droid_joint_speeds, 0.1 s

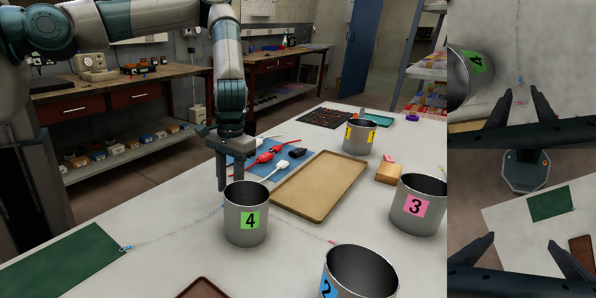R joints 105 13 -83 100 -74 97 -91, 521 27 1153, 0 0 -100, 0 100 0, 128. L joints 22 102 -55 117 -95 56 -45, 337 601 858, 0 0 -100, -91 -42 0, 44. Torso joints 731. Base. Camera 893 352 1269, -83 35 -43, 39 92 -1

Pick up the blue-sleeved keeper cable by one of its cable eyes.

[0.00, 0.00, 0.00, 0.00, 0.00, 0.00, 0.00, 0.00, -0.02, -0.03, -0.02, 0.01, -0.06, -0.03, 0.05, 0.80, 0.000, 0.000, 0.000, 0.00]
